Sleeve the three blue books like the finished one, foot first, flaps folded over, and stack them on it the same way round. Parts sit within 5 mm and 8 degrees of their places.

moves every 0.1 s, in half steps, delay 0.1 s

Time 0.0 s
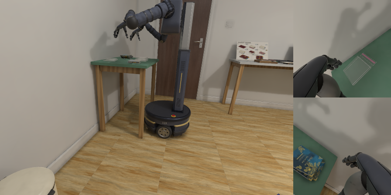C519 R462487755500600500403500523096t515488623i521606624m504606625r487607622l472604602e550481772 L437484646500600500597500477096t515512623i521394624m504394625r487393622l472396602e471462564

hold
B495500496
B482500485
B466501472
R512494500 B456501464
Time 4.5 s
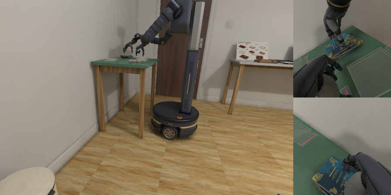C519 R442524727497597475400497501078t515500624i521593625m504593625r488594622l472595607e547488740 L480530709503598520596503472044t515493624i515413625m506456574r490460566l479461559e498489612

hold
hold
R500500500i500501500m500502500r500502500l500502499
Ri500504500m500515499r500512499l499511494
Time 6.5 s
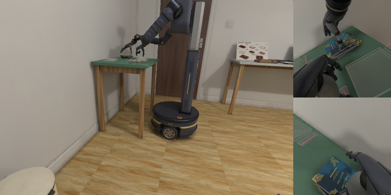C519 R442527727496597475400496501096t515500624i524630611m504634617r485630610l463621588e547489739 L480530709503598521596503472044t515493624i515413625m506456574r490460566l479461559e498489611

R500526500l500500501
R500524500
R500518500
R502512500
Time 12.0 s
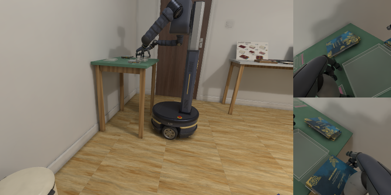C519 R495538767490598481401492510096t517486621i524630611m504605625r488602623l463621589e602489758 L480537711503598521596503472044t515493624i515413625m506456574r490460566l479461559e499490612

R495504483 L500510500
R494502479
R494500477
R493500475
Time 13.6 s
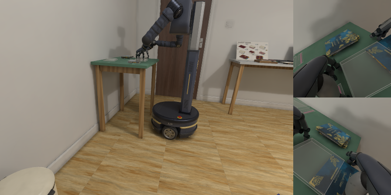C519 R491539751490597479401492510096t513490622i524630611m504614624r487612620l463621589e599494753 L480538711503598521596503472044t515493624i515413625m506456574r490460566l479461559e499490612

Rm500517494r498518491
Rm500516493r498518490
Rm500509496r499507495
Rm500504499r500501500
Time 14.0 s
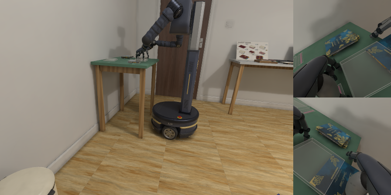C519 R491539751490597479401492510096t513491622i524630611m504630618r485629611l463621589e599494753 L480538711503598521596503472044t515493624i515413625m506456574r490460566l479461559e499490612

Rm500501501r500498502
Rm500499501
hold
hold
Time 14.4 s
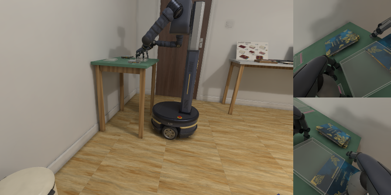C519 R491539751490597479401492510096t514492622i524630611m504632618r485628613l463621589e599495752 L480538711503598521596503472044t515493624i515412625m506456574r490460566l479461559e499490612

hold
R502500500t501499502i497468514m500466507r503471509l508481515
R505490503i497465514m500463507r503467509l509475518
R506478519499506506500i498474509
R507472537497510509500t500503501i500493502m500498501r500497501l502492504
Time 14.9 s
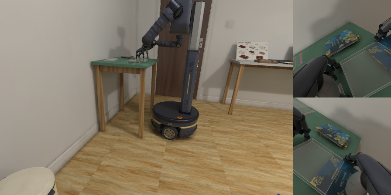C519 R491537751489597478401491510096t515489623i521605623m504608624r487605620l470605602e600494753 L480539711503598521596503472044t515493624i515413626m506456574r490460566l479461559e499490612

R500474557495516515500t500511503i500495501m500502501r500498500
R493482574493522519500t500513502i500494501m500502500r500499500l500499501
R492488581492528522500t500501500i500497500m500497500r500497500e510506488
R490490581492528524500t500498498m500496499r500497500e505510485
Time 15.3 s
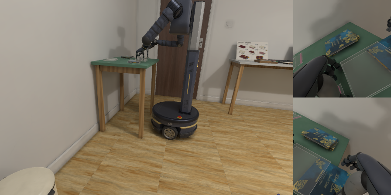C519 R491532763477595477404482522083t515499626i521593626m504602626r488597621l472597606e603493754 L480538711503598521596503472044t515493624i515413626m506456574r490460566l479461559e499490612

R491502571493522519500t500498499m500496500
R490512557497516515500t500501499m500495500
R488520525497510509500t500508501i500496500m500497500
R488522490t501526500i500486500m500493500
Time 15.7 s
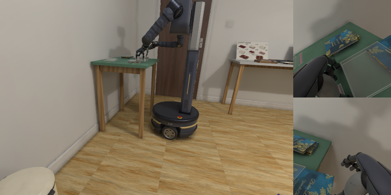C519 R488532778460589478413470539081t515499625i521593625m504597625r488594621l472594608e603494752 L480538711503598521596503472044t515493624i515413626m506456574r490460566l479461559e499490612

R485514460t500504500i500498500m500498500 L498502498
R483506442t500491499i500506500 L496502499
R484502434t500483498 L495502495
R482500434t501488498 L494502491
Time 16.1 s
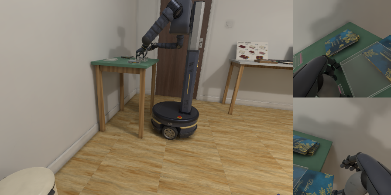C519 R485535772458588478414469541068t515507625i521589626m504593625r488594621l472594608e601498747 L480539711503598521596502472044t515494624i515413626m506456574r490460566l479461559e499490612

R482500436t501493499 L496500489
R482500436 L498500488
R485504442
R487506450t501499500 L500502500
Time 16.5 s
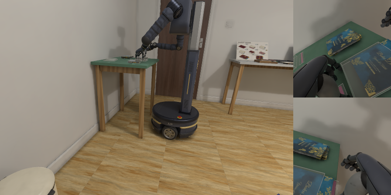C519 R481535758458588478414469541082t515496624i521593626m504593625r488594621l472594608e599503738 L479539709503598520596502472044t515494625i515413626m506456574r490460566l479461559e499490610

R491506463t501500500 L501500508
R493506475t501501500 L502498510
R497504486495498505500t502502500 L502490512496500501500
R499500492489496508500t505502501 L502478512492500503500
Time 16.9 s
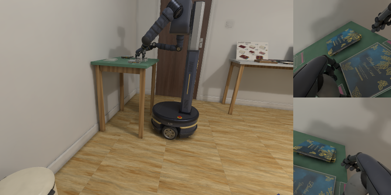C519 R479535750458588478414469540081t511497623i521593626m504593625r488594621l472594608e597505733 L479539709503598520596502472044t513494624i514412625m506456574r490460566l479461559e499490611

R500498500482494511500t508502501 L505462515489500504500
R500494502477490516500t510502501e515482540 L508450519483502505500t503500500i502501500
R503492504471490520500t512503501 L509444525479502506500t505500500
R503492506469490520500t513503501 L509444527477502506500i503501500e487460565
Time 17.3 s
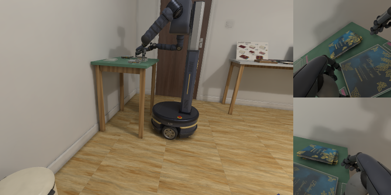C519 R479534750454582466414467539079t508498623i521593626m504593625r488594621l472594608e600502739 L479532710500599511596503473044t512493624i513412625m506456574r490460566l479461559e498488617

R503494508467490520500t514503501e497490515 L512446530475502507500t506501500e485448572
R501496508469490520500t516502501 L512450532475502507500t507501500i503502500e485442574
R499500504473490519500t516503501 L512462530479502506500e492450567
R498502502479492516500t517503501 L511476525484502503500t507500501i503502501e497460549
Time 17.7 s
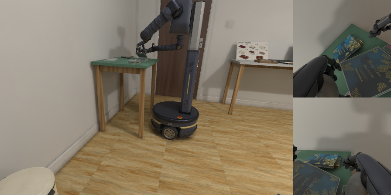C519 R480533752447566446415464539078t510499624i521593626m504593625r488594621l472594608e600500743 L480521714495600492596502472044t512494624i514412625m506456574r490460566l479461559e494478631

R497504496491500506500t516503501 L508500511498502500500t508500501e493478518
R494506489505506495500t516504501 L504522497509500496500i504502501e487494484
R493506485518512485500t516504501 L502540487519502494500t509500500e487514460
R493504483523514482500t516504501 L499544484525502493500t507500500i503502500e492528445
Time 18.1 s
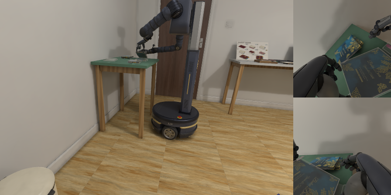C519 R480533752446561442416462538079t513499624i521593626m504593625r488594621l472594608e597502741 L480521715494599487596502472044t512494624i514413625m506456574r490460566l479461559e492473634

R494502481525514483500 L501546486527502491500t504494500i501507500m500500499r500500499l500500499e497532442
R494502479523514484500 L502544489527502491500t503488500i501513500m500500497r500500497l501500497
R492502479523514484500t516503500 L503544491525502493500t504490500i502510500
R492504481523514484500 L503544491525502493500t505495500i503505500m500500497r500500497l501499497
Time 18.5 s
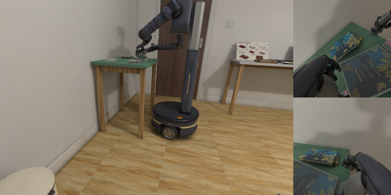C519 R480535751451578460414466538077t514501625i521593626m504593625r488594621l472594608e602497748 L479530711499600504596502473040t510491624i513415625m506456573r490460565l479461558e491478622

R494504489520514486500 L503536495523502494500t504505500i502497500m500500497r500500497
R497504496514512489500 L503524495517502495500r500499498l500499499
R499498508507508495500t514501500 L504512497512502498500m500500501r500499500l500500501
R504488520500504500500t512500500 L501504496506502499500r500499502l500501502
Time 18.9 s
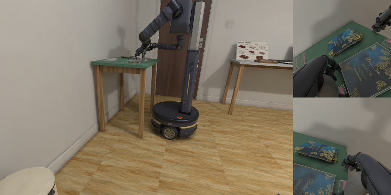C519 R479535751458588477413469539075t518502625i521593626m504593625r488594621l472594608e599502739 L478538708503598518596502473039t512490624i513415625m506456569r490460561l479460555e493484612

R508478533492500503500t508499500 L501504496
R512470545487498506500 L502504498m500500502r500500502l500500502
R513482550483494507500t496499500
R514502554481494508500t489499500e513462559
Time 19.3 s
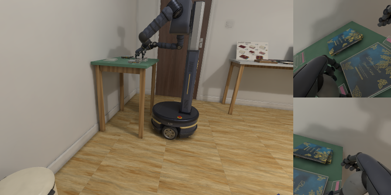C519 R481531757456586473414469540076t528502625i521593626m504593625r488594621l472594608e601499745 L478538708503598521596503472040t514491624i515414625m506456571r490459563l479461557e492484610

R513516547485496507500t488499500e507474537
R507522529491498506500
R502518512
R501508504498500500500
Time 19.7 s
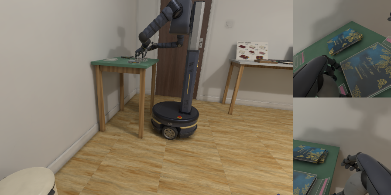C519 R483534766453580462414469541077t516501625i521593626m504593625r488594621l472594608e602493754 L478538708503598521596502472041t514491624i515414625m506456572r490459564l479460558e492484610

hold
hold
R499506494 L498504500
R497510486500502500500 L496504499500502500500
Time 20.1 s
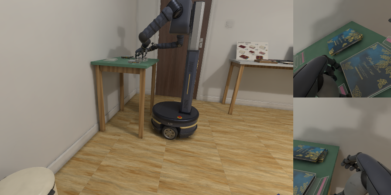C519 R483534766453580462414469541077t516501625i521593626m504593625r488594621l472594608e602493754 L478538708503598521596503472041t515491624i515414625m506456572r490459564l479460558e492484610

R494508479 L496502499
R491502475
R491498473
R493496473 Lt499501500i500498500m500500502r500500502l500500501
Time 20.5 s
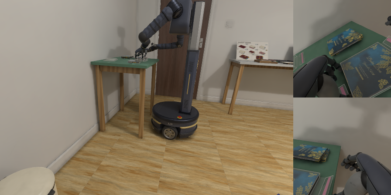C519 R482535762453580462415469542077t515501625i521593626m504593625r488594621l472594608e602495751 L478538708504598521596502471042t515493624i515414625m506456572r490459564l479460558e492484610

R492494469
R490486467 Li500499500
R490478465 L500502500
R491478463 Ll501501501
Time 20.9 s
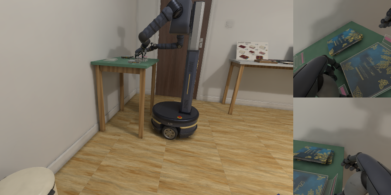C519 R480534756453580462414469541077t515501625i521593626m504593625r488594621l472594608e602497748 L478538708504598521596502471044t515493624i515413625m506456574r490459566l478460559e492484610

R492488467t500499499 Lt499501501
R490500469
R492502477
R495502483t501499500
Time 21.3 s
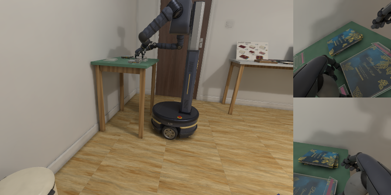C519 R479530749453580462415469542077t514501624i521593626m504593625r488594621l472594608e601500744 L478538708504598521596502471044t515493625i515413625m506456574r490459566l479461560e492484610

R501486506
R507476525
R512488543 Lt499501499
R515510548
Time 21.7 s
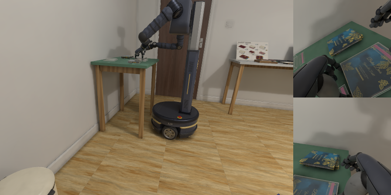C519 R479528749453580462414469541078t515500624i521593626m504593625r488594621l472594608e601500744 L478538708504598521596502471044t515493625i515413625m506456574r490459566l479461560e492484610

R510528535
R503538514
R497532494 Lt499501500
R495518485 Li501500500
